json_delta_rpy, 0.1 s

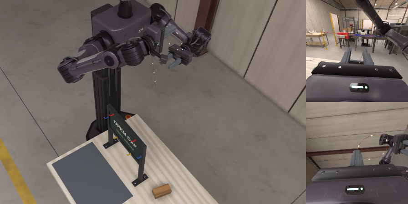R 492 -185 821, 0 100 0, 0 0 -100, 0. L 449 -121 573, 0 -100 0, -100 0 -8, 35. Camera 1046 -976 1516, -39 52 -76, 73 67 8

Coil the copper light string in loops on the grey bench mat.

{"left": {"position": {"x": -1.4, "y": -5.2, "z": -21.8}, "rotation": {"roll": 0.0, "pitch": -1.9, "yaw": -0.2}}}
